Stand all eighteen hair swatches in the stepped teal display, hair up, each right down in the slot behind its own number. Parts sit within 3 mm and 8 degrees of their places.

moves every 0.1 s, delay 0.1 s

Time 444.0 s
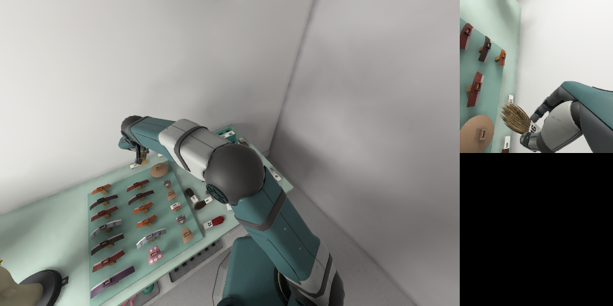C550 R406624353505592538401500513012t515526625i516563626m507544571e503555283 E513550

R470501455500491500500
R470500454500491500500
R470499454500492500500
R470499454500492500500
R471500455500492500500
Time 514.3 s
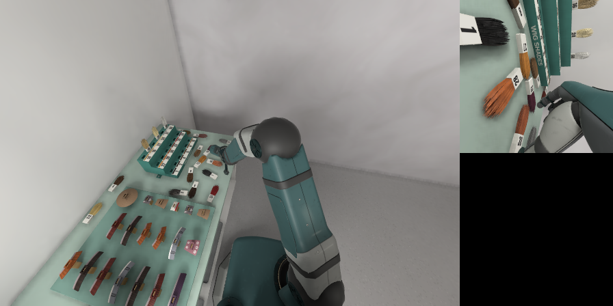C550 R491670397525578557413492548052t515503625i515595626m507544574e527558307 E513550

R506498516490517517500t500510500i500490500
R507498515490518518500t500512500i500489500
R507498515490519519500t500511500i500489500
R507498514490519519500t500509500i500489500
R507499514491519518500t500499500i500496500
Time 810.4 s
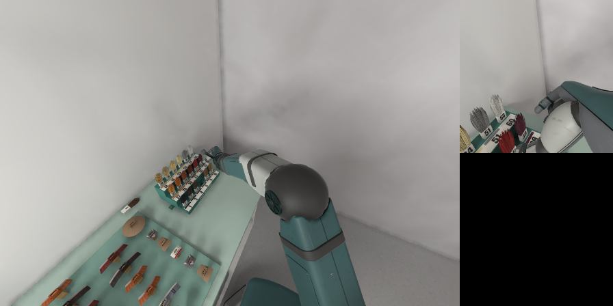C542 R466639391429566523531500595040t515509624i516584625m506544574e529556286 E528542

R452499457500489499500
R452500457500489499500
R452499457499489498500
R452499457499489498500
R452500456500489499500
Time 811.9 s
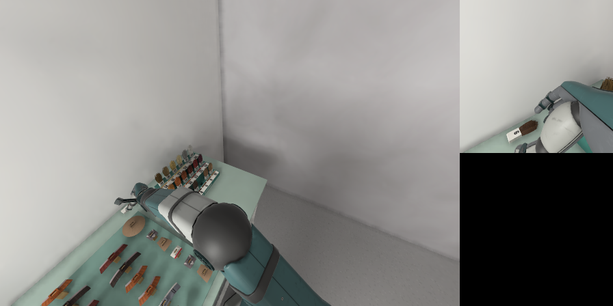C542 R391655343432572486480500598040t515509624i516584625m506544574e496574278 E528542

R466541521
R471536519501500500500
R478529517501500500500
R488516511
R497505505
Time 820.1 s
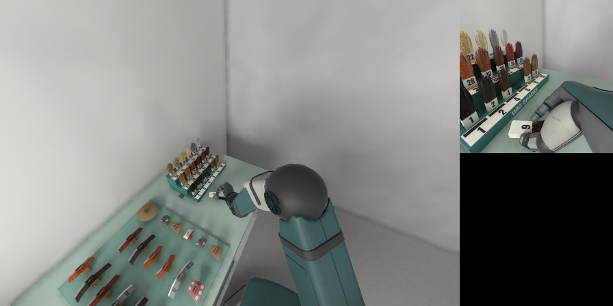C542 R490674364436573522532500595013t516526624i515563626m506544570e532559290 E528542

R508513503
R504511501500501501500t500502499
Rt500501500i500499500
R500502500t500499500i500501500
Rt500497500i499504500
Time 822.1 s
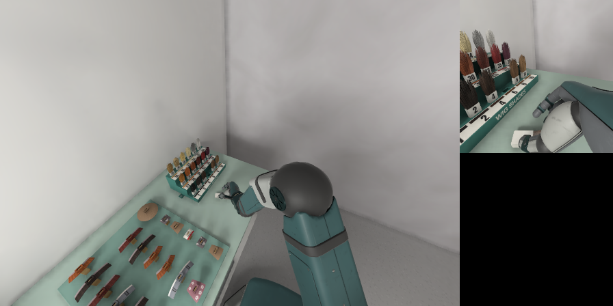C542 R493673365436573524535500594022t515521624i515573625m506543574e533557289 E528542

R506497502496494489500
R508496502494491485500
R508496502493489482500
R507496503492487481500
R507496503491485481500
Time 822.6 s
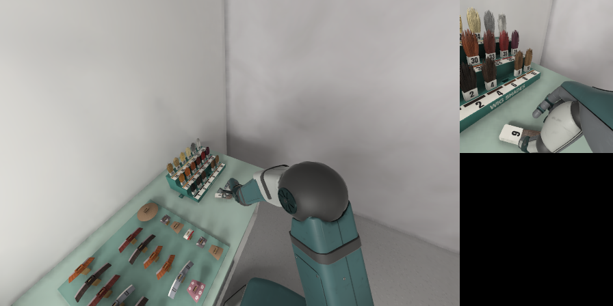C542 R497672366457590505518503598022t515521624i515573625m506543574e536554286 E528542

R506497504491484482500
R506497503491483483500
R506498503490482484500
R506498503489482485500
R506498502489482486500
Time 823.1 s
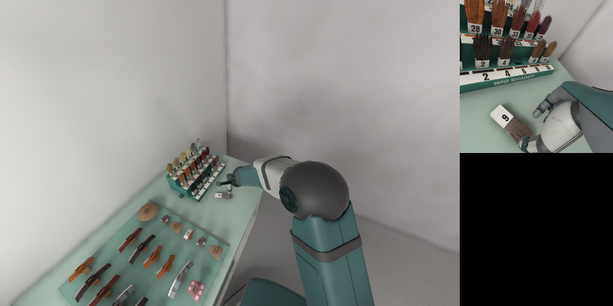C542 R502671367490597479489520597022t515521624i515573625m506543574e536555288 E528542

R507498502490483488500
R508499502491485490500
R507499502492488493500
R504499501495493496500
hold
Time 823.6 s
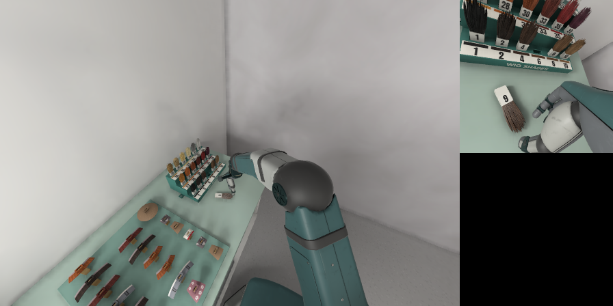C542 R506670367512593464470537588022t515521624i515573625m506543574e535559292 E528542

hold
hold
R501505499
R501511499
R501515499
R500515497
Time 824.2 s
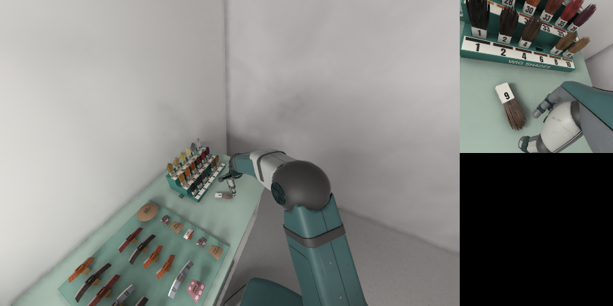C542 R506673367512593464470538588022t515521624i515573625m506543574e535561294 E528542

R501511488501499500500
R501505479
R500501473500498500500
R497501472499497500500
R493501473499496500500
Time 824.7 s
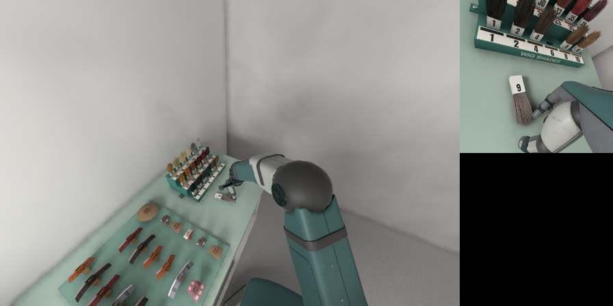C542 R506676357513593465468537587022t515521624i515572625m506543574e535557290 E528542

R489501474500496500500
R486501475500495500500
R482500477499494500500
R478500481499494500500
R475500485499494500500i499501501
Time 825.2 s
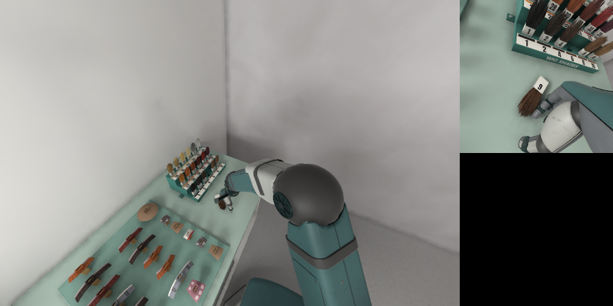C542 R499676345516593467460537584022t515521624i515572625m506543574e531553284 E528542

R473500489500494500500
R472501493500494500500
R471501498500494500500i500502500
R472500501500495500500
R478495502500497500500
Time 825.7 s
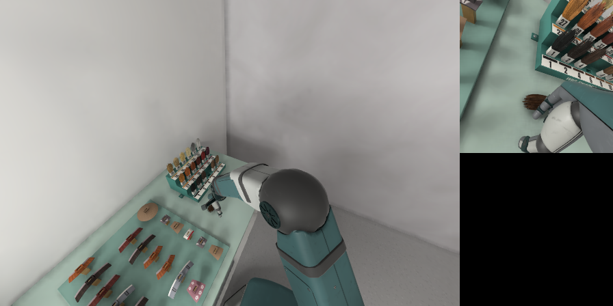C542 R485676341520593469451537579022t515521624i515571626m506543574e525556283 E528542

R487489503
R495485501500499500500
R500484499i500499500
R502489499
R501496500
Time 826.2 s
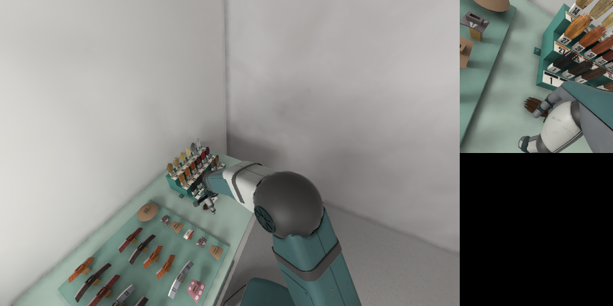C542 R481670342520593469449537578022t515521624i515573626m506543574e525554281 E528542

hold
hold
R500501507505496501500t500501500i500498500
R500501514510491503500t500503499i500496499m500500499
R500502516514488503500t500501500i500499500m499500500
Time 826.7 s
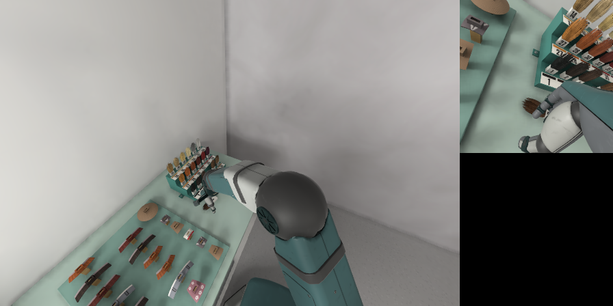C542 R481670344520595475445532577021t515521624i515572626m506543574e526554281 E528542

R499502515517486503500t500501500m500500501
R500502515519485503500m500500501
R500502515519486502500
R500502516517488501500i500499500
R500503515514491500500
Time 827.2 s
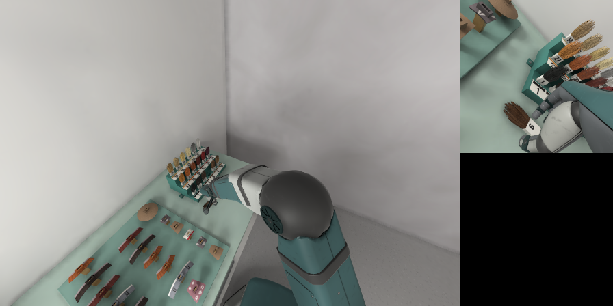C542 R480671354518598511426506566020t515523624i515572626m506543574e527553281 E528542

R500502510509495500500
hold
hold
hold
hold
R500504499499501500500
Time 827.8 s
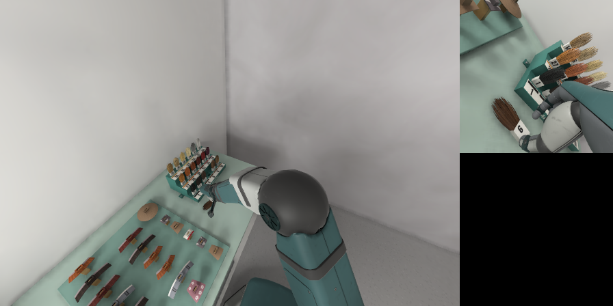C542 R480672358517596522421500562019t515523624i515571626m506543574e526554282 E528542

R499508498498502501500
R499511498498502501500
R499511499499502501500
R500511499
R500509499t500505500i500494500
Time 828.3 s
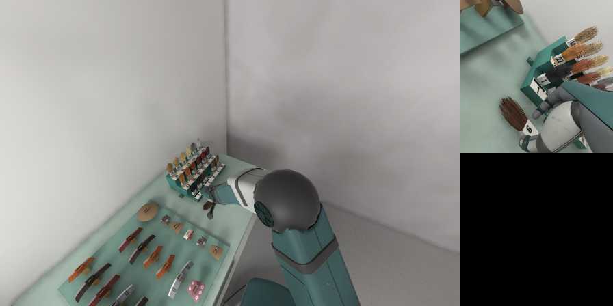C542 R480678357516597519423500564019t515523624i515571626m506543574e525557284 E528542

R500505500
Ri500494500
R501501500499500500500t500504500i501493500
Rt500504500i501493499
Rt500504500i501492499
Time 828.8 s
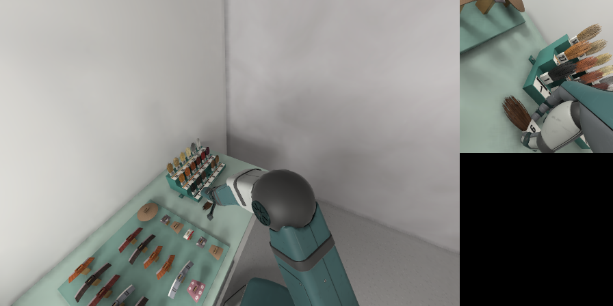C542 R480678357516597519424500564011t515528625i515564626m506543574e524557285 E528542

R501502499t500503499i501494498m500500499
Rt500507498i501491497m500500497
R501500499t501511497i502488496
R500494500m500500497
R500487500500500500500t501509498i501491498m500500497
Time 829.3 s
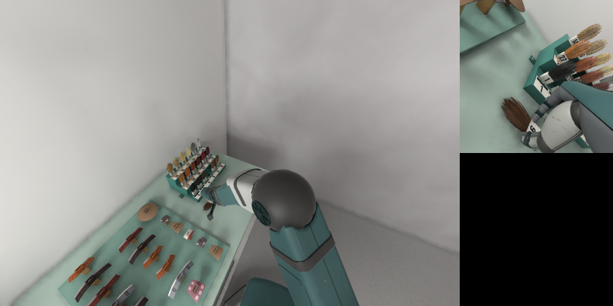C542 R480678357516597519423500564010t515528624i516562625m506544571e525557284 E528542

R500480501500502502500t501506499i500494499m500500497
R501476502500505504500t501505499i500496499m500500497
R502477508500511510500m500500497
R502481514500517515500
R502487518499520518500i501495499
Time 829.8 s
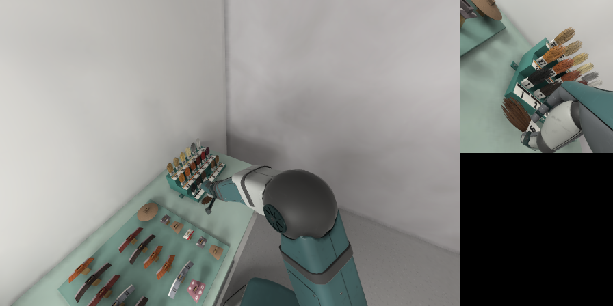C542 R480667360505598517435490576010t515528624i515563626m506544567e528552280 E528542

R503493519499520519500
R504497519499520520500i501494499
R503499518500519521500
R503500518500518521500t501507498i501493498
R504501517500517521500t501506498i501494498
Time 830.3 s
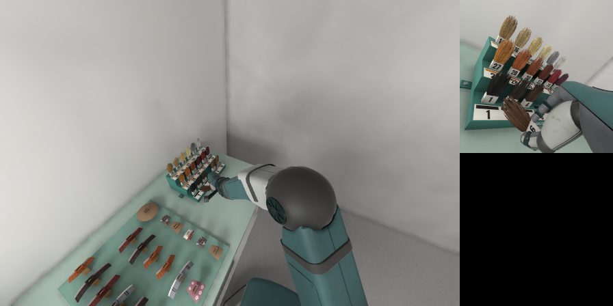C542 R480665370475595519474474593010t515528624i515563626m507544567e530555285 E528542

R504502516500516522500i501493498m500501499
R504502516499516523500i500495499
R503502516499515524500t500507499i500494498
R503503516500514524500t500505499
R503503516500513524500t500506499i501493498
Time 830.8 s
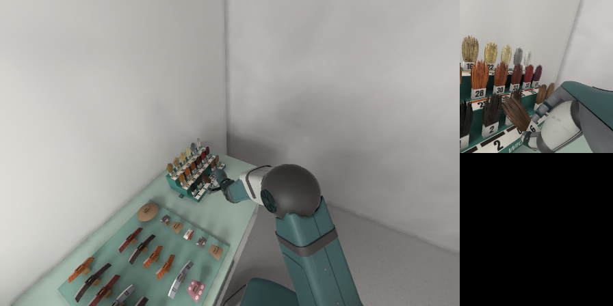C542 R480665380444577530514473595011t515528624i515563626m507545566e529561292 E528542

R502503517500512525500t501508498i501493498m500500499
R500503518500511526500t501509498i501492498m500500498
R499503518499510526500t501510498i502491498
R497503519499508525500t501511497i502490497
R495504519499507524500t500509498m500500499
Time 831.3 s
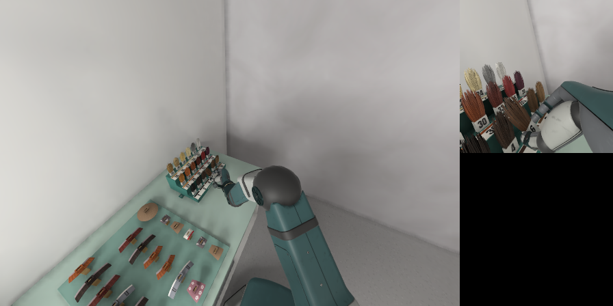C542 R479665390421545542542488590010t516529624i516563626m507545564e527572300 E528542

R492504518499505521500t501510498i501489497
R491503516500503517500t501509498i501491498
R495501510500502510500t500506499i500494499
R499500503t500504499i500495499m500500501
Rm500500502
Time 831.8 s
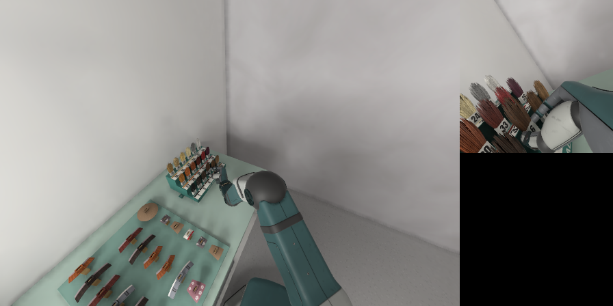C542 R475666396415524547548500588011t515528624i515563626m507545563e525580305 E528542

Rm500500503
hold
R501502501
R501505501
R501507501
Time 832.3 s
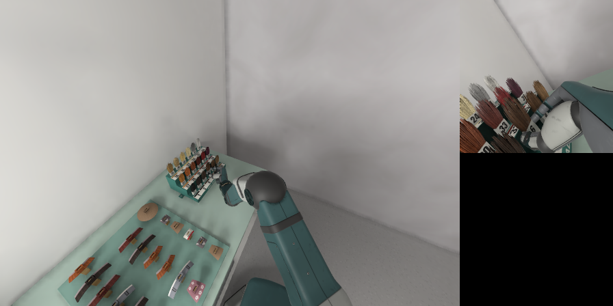C542 R475667397415524547548500588011t515528624i515563626m507545566e525581305 E528542

R501508500
R500507500
R500506500
hold
hold
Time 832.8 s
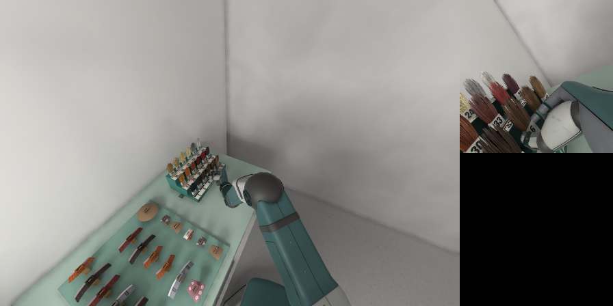C542 R475670397415524547548500588011t515528624i515563626m507545566e524584306 E528542

R500500500
hold
hold
R500502500
R500504500
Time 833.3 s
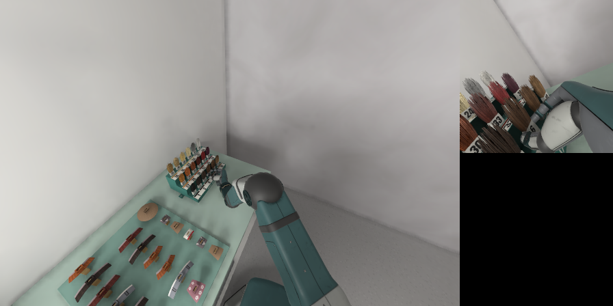C542 R475671397415524547548500588011t515528624i515563626m507545566e524584307 E528542

R500506500
R500505500t501504499i501496499
R500503500t500501500i500499500
Rt500499500i500501500
Rt499497500i499503500
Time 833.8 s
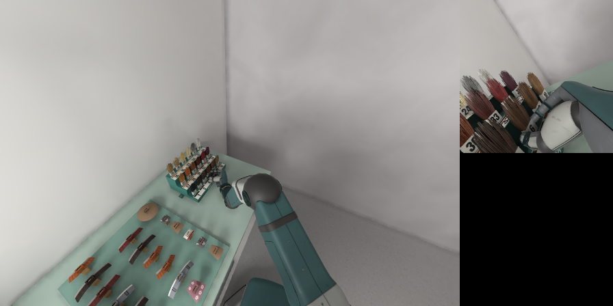C542 R475673397415524547548500588012t516527624i515564626m507545566e524586307 E528542

Rt499495500i499505500
Rt499494500i500507499m500500502
Rt499499500i500505499m500501503
Rt500501500i501502500m500499506
R501499499
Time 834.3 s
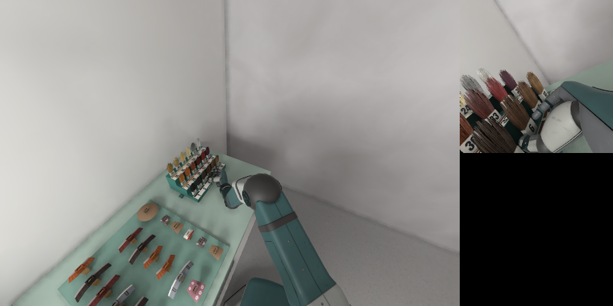C542 R475673397415524547548500588020t515523624i515571625m507545570e524586307 E528542

R506498496i500499500m499499505
R513496493500501500500
R520492488500502500500
R525487482501503500500t500494500i500505500
R532480474500503500500t500482500i500517500
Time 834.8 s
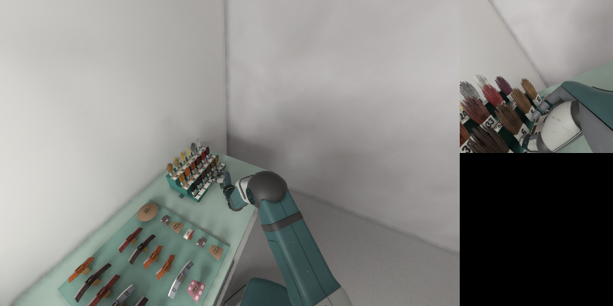C542 R484669392417524549551500586020t515523624i515571626m506543574e527580306 E528542

R537474467500504500500t500472500i500528500
R539472465500504500500t500473499i500526499
R536474466500504500500
R531477471500504500500t500490498i500508498
R525482477500503501500
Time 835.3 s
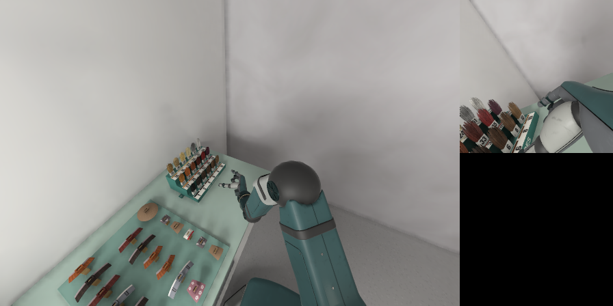C542 R503656374421525556558500582069t515490624i515603624m506544574e536562295 E528542

R515490487500502501500
hold
hold
R499500500
hold
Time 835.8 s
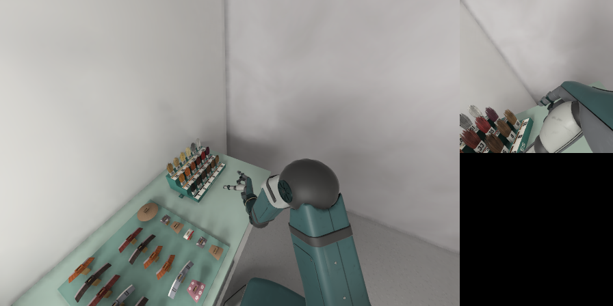C542 R507653371422524557559500581071t515488623i515605624m506544574e538559293 E528542

hold
hold
hold
hold
hold
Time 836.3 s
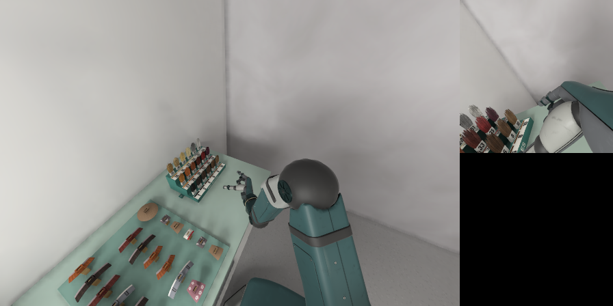C542 R507653371422524557559500581071t515488623i515605624m506544574e538559293 E528542

hold
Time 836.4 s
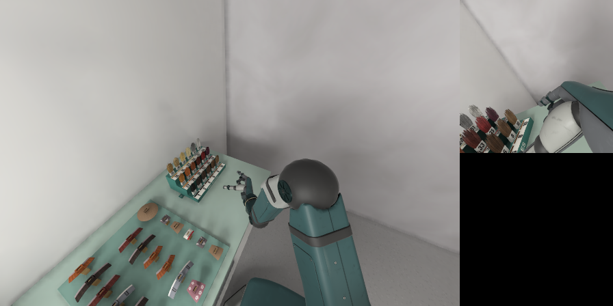C542 R507653371422524557559500581071t515488623i515605624m506544574e538559293 E528542

hold
hold
hold
hold
hold
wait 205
done
